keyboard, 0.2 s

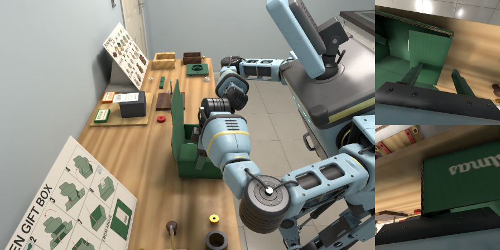R 33 700 973, -59 80 6, -10 0 -99, 10. L 17 634 759, -22 96 18, -9 16 -98, 74. Base. Camera 729, -2 56 83, 100 4 0

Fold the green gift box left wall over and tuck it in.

R> x1 L> f22 w6 k2 q1 j7 x15
